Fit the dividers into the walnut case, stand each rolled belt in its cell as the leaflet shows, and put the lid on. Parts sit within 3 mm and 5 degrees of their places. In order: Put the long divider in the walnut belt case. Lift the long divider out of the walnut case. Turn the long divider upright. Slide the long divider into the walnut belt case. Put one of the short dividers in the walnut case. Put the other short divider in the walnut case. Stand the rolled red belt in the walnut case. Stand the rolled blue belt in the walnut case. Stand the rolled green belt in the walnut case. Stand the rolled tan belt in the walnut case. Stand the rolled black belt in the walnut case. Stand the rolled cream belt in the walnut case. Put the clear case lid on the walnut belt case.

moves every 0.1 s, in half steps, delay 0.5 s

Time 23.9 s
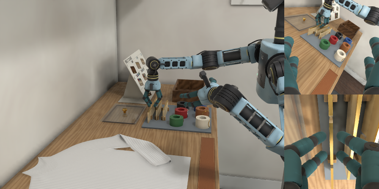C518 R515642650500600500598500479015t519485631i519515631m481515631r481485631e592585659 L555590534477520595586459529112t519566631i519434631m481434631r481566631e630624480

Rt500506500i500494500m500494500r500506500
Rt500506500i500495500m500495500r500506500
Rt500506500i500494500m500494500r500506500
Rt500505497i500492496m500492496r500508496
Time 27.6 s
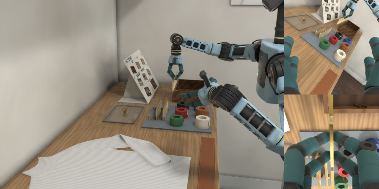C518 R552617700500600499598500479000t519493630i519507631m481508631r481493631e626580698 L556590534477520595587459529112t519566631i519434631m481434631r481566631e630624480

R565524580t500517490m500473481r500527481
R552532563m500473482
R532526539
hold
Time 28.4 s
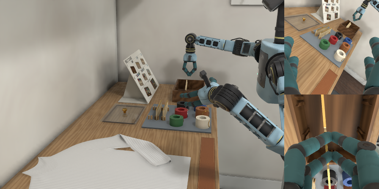C518 R577621734500600499598500479000t519495629i519505630m481505630r481496630e647576704 L556590534477520595587459529112t519566631i519434631m481434631r481566631e630623480

Rt500501499i500495496m500495496r500505496
Rt500497500i500501499m500501499r500499499
R500498496
Rt500498501i500501500
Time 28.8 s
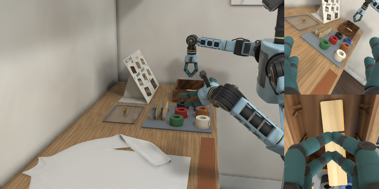C518 R579623736500600499598500479000t519495629i519505630m481505630r481495630e648576704 L555590534477520595587459529112t519566631i519434631m481434631r481566631e630623480

Rt500498502i500502502m500502502r500498502
hold
Rt500500501i500500502
Rt500502500i500498500m500498500r500502500
Rt500503500i500497500m500497500r500503500
R502498496498500500500t500497500i500504500m500503500r500496500
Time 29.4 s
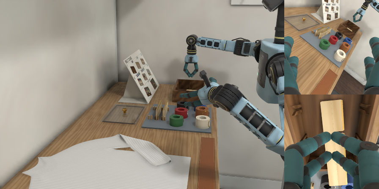C518 R578623736500600499598500479000t519492629i519507629m481507629r481493629e648576704 L556590534477520595587459529112t519566631i519434631m481434631r481566631e630623480

R503498492496498502500r500496500
R501498490494498501500t500494500i500507500m500506500r500493500
R501498488492498503500r500496500
R501498488492498503500t500495500i500505500m500505500r500495500
R503498486492498503500t500497500m500503500
R503498486492498501500t500496500i500505500m500505500r500495500
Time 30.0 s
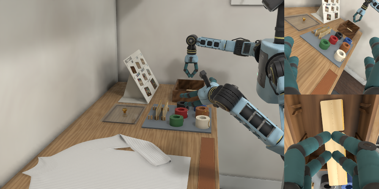C518 R578623736500600499598500479001t519491631i519508631m481509631r481491631e648576704 L556590534477520595587459529112t519566631i519434631m481434631r481566631e630623480

R503498488492498501500
R501498488492498503500t500495500i500505500m500505500r500495500
R501498488492498503500m500504500
R501498488492498503500t500495500i500505500m500505500r500495500
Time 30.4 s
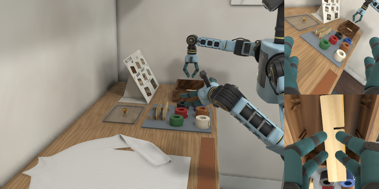C518 R578623734498600494598500480013t519485631i519514631m481514631r481486631e648576704 L556590534477520595587459529112t519566631i519434631m481434631r481566631e630623480

R501498486492498503500m500504500r500496500
R501498486492498503500t500495500i500506500m500506500r500494500
R501498486492498503500
R501498488492498501500t500495500i500506500m500506500r500494500
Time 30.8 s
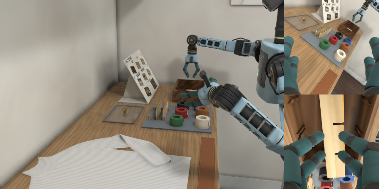C518 R578623732498599490598501482022t519481631i519519631m481519631r481481631e648576704 L555590534477520595587459529112t519566631i519434631m481434631r481566631e630623480

R501498488492498501500
R501498486492498501500t500495500i500505500m500505500r500495500
R501500486492498503500
R503500486492498503500t500495500i500505500m500505500r500495500
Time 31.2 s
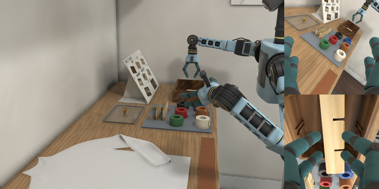C518 R578623730496599485598501483033t519475631i519524631m481524631r481476631e649576704 L556590534477520595587459529112t519566631i519434631m481434631r481566631e630623480

R503502488492498503500t500496500
R503504488492498503500t500494500i500506500m500506500r500494500
R501508488492498503500t500496500
R501512488492498501500t500495500i500506500m500506500r500494500
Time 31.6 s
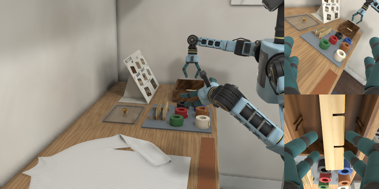C518 R578623728496598480599501484043t519470631i519529631m481530631r481471631e649576704 L555590534477520595587459529112t519566631i519434631m481434631r481566631e630623480

R501518486492498501500
R501526486492498501500t500495500i500506500m500506500r500494500
R503538486492500503500
R501554488492500503500t500496500i500504500m500504500r500496500
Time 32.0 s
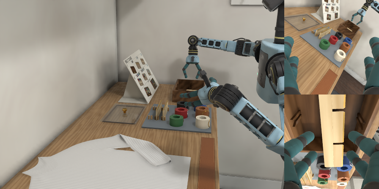C518 R578624726494597475599502485053t519465631i519534631m481534631r481466631e650576705 L556590534477520595587459529112t519566631i519434631m481434631r481566631e630623480

R503570492
R503564494
R502542496
hold
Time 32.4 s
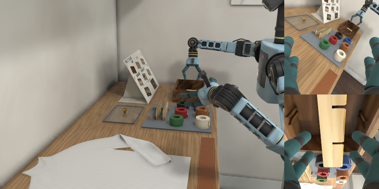C518 R578627724494595471599502486064t519460631i519540631m481540631r481460631e650577704 L555590534477520595587459529112t519566631i519434631m481434631r481566631e630623480

hold
R502500498
hold
R500502498
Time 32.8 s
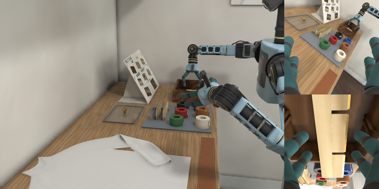C518 R578637723493594468599503486069t519457631i519543631m481543631r481458631e649579704 L555590534477520595587459529112t519566631i519434631m481434631r481566631e630623480

R500510496500498500500
R501520492
R501524490
R499524490498500502500
R499520492
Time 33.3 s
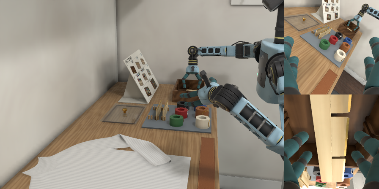C518 R578639723493594468599503486069t519457631i519543631m481543631r481457631e650580704 L556590534477520595587459529112t519566631i519434631m481434631r481566631e630623480

R499516494
R501510494500500500500
hold
hold
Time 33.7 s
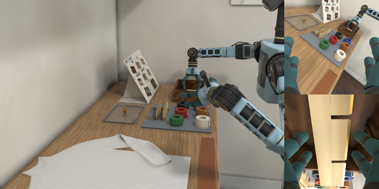C518 R578642722493594468599503486069t519457631i519543631m481543631r481457631e649581704 L556590534477520595587459529112t519566631i519434631m481434631r481566631e630623480

Rt500505500i500496500m500496500r500505500
hold
Rt500505500m500496500
Rt500505500i500496500m500496500r500505500
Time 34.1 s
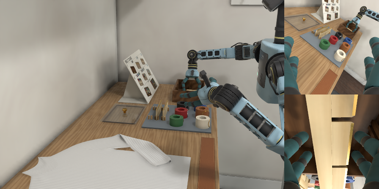C518 R578645721492594467599503486069t519457631i519543631m481543631r481457631e649582704 L556590534477520595587459529112t519566631i519434631m481434631r481566631e630623480

Rt500505500i500496500m500496500r500505500
Ri500495500m500495500
Rt500501500i500499500m500499500r500501500
Rt500504499i500493499m500493499r500506499
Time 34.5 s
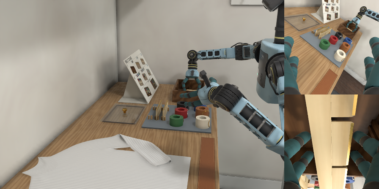C518 R578645721493594467599503486063t519461631i519540631m481540631r481461631e649582704 L556590534477520595587459529112t519566631i519434631m481434631r481566631e630623480

Rt500508499i500488498m500488498r500512498
Rt500509499i500485498m500485498r500514498
Ri500486498m500486498
R502494498m500487498
R502488498
R502482498
R502478498
R502476498
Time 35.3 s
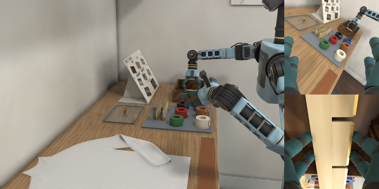C518 R578645721493594467599503486055t519465631i519537631m481536631r481465631e649582704 L556590534477520595587459529112t519566631i519434631m481434631r481566631e630623480

R500472498
R500458498
R502442498
R502430498
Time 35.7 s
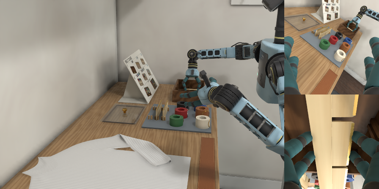C518 R578643721493594467599503486055t519465631i519536631m481536631r481465631e649581704 L556590534477520595587459529112t519566631i519434631m481434631r481566631e630623480

R502430498
R502448498
R502470498
hold
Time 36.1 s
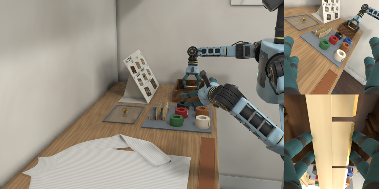C518 R578638721493594467599503486055t519465631i519536631m481536631r481465631e650580704 L555590534477520595587459529112t519566631i519434631m481434631r481566631e630624480

hold
hold
R494472479502498500500 L502506504503500494500t500498500i500502500m500502500r500498500
R484448454504494500500 L501512510507498487500t500495502i500508503m500508503r500493503
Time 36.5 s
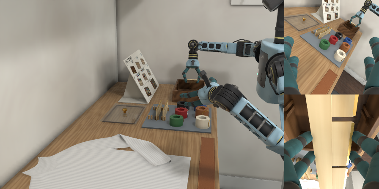C518 R578628721492594467599503486055t519465631i519536631m481536631r481465631e651577704 L556590534477520595587459529112t519566631i519434631m481434631r481566631e630623480

R472436419506490501500 L498516516510496481500t500496500i500505500m500505500r500495500
R460442390508488501500 L498518518510496479500t500495501i500508502m500508502r500492502
R452456367510486501500 L498518518510496479500t500489503i500518504m500518504r500482504
R448470352512484501500 L498520518508496481500t500497499i500502499m500502499r500498499
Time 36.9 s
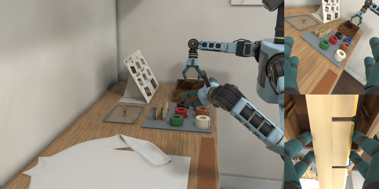C518 R578628721493594467599503486055t519465631i519536631m481536631r481465631e650577704 L555590534477520595586459529112t519566631i519434631m481434631r481566631e630623480

R446480344512482501500 L498520518508496481500
R445486342512482501500 L498518518510496479500
R443492340512482501500 L498518518510496479500t500498499i500499498m500499498r500501498
R443494338512482501500 L498518518510496479500t500496500i500502499m500502499r500498499
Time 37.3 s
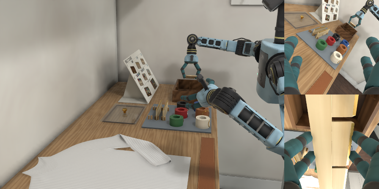C518 R573619708494595471600504492055t519465631i519536631m481536631r481465631e650576705 L555592537478518596581449528103t519560632i519441633m481441633r481559633e631624481

R443496336512482501500 L498518518508496479500t500495500i500503499m500503499r500497499
R443498338512482501500 L500518518510496481500t500495500i500504500m500504500r500496500
R443498340512482501500e387498439 L500518520510496481500t500495500i500505500m500505500r500496500
R444498344512484501500e390486431 L500518520510496479500t500495500i500505500m500505500r500495500
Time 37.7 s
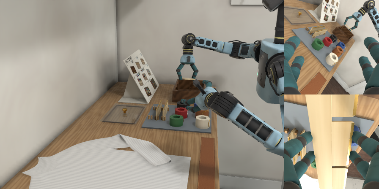C518 R564615683496597478600504502055t519465631i519536631m481536631r481465631e642579703 L554596541478515596574438527098t519558631i519443632m481443632r481557632e633625482

R448498350512484501500e395480424 L498518520508496479500t500495500i500505500m500505500r500495500
R451498359512484503500e403470420 L500518520508496479500t500495500i500505500m500505500r500495500
R454498367510486503500 L500518520510496481500t500495500i500505500m500505500r500495500
R457498377510486503500 L500518520510496481500t500495500i500505500m500505500r500495500
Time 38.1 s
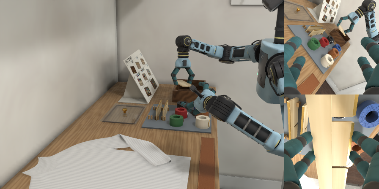C518 R556615660498599484599504511055t519465631i519536631m481536631r481465631e625584696 L554598543477513597567430525090t519553631i519446631m481446631r481554631e634626483

R461500386508488503500 L500518520510496479500t500495500i500505500m500505500r500495500
R464502394508488503500 L498518520508496479500t500495500i500505500m500505500r500495500
R469504407506490503500 L500518520508496479500t500495500i500505500m500505500r500495500
R473504423506492503500 L498518520508496479500t500495500i500505500m500505500r500495500
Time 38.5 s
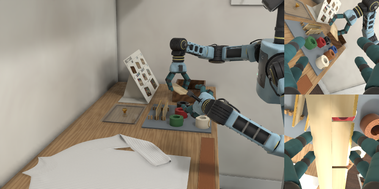C518 R546615633500600492598502521055t519465631i519536631m481536631r481465631e607582684 L553602547476510597556420522078t519546631i519452631m481452631r481548631e635627485

R483502450504494502500 L500518522510496479500t500495500i500505500m500505500r500495500
R492500475 L500518522510496479500t500495500i500505500m500505500r500495500
L500518524510496481500t500496500i500505500m500505500r500495500
L500518522508496481500t500495500i500505500m500505500r500495500
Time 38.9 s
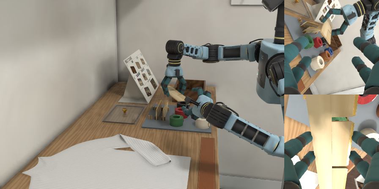C518 R539615614500600497596501528055t519465631i519536631m481536631r481465631e595578669 L552605551475508597546413519066t519540631i519457631m481457631r481543631e637628486

L500518522508496481500t500496500i500505500m500505500r500495500
L500518522508496479500t500495500i500505500m500505500r500495500
L500518522510496479500t500496500i500505500m500505500r500495500
L498516524510496479500t500495500i500505500m500505500r500495500
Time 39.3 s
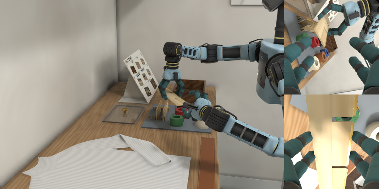C518 R536616606499600500595501531055t519465631i519536631m481536631r481465631e590576659 L552608554474505596534407514055t519534631i519463631m481463631r481538631e638628488

L498518524508496479500t500496500i500505500m500505500r500495500
L498516526508496479500t500495500i500505500m500505500r500495500
L497518530508496479500t500496500i500505500m500505500r500495500
L495516534508496481500t500495500i500505500m500505500r500495500
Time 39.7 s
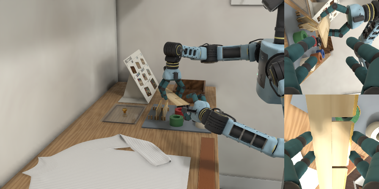C518 R536616606499600499595502532055t519465631i519536631m481536631r481465631e590576659 L551611557473503596523403510045t519529631i519468631m481468631r481532631e639629489

L492516541508496483500t500497500i500505500m500505500r500495500
L492512545507498485500i500503499m500503499r500497499
L495508536t500494499i500509498m500509498r500491498
Lt500499500i500501500m500501500r500499500
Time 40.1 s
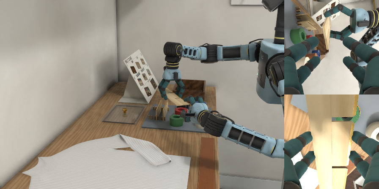C518 R536616606499600499595502532055t519465631i519536631m481536631r481465631e590576659 L550614561471501596511401505034t519524631i519473631m481473631r481527631e639630491

Lt500497499i500505499m500505499r500495499
L502500502t500503500i500498501m500498501r500501501
hold
Li500498501m500498501
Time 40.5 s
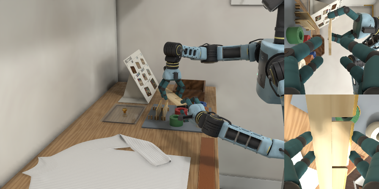C518 R536616606499600499595502532055t519465631i519536631m481536631r481465631e590576659 L549617568469500595501400500026t519520631i519478631m481478631r481522631e638631494

hold
hold
R504500502
hold
hold
